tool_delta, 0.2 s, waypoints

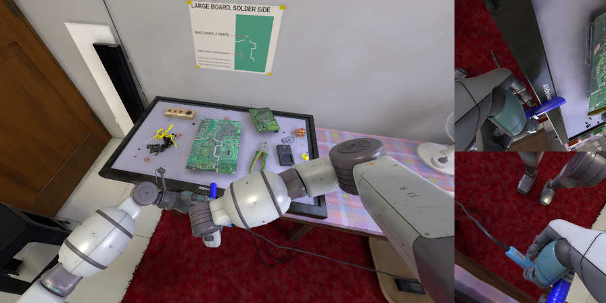R -42 792 240, 8 73 68, -10 68 -73, 13, tips 20 42 153, 30 74 154, 7 76 155. L -70 705 294, 100 -1 -2, -1 -100 -1, 25, tips 22 -36 153, 30 -84 154, 6 -79 155. Base. Head 0 52. Camera 1315, 0 78 62, 100 0 0

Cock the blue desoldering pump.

R501495507495502501487t505530488i499482493m500489495 L501498500500500500496t500498500i500499500m500503500 B500500500
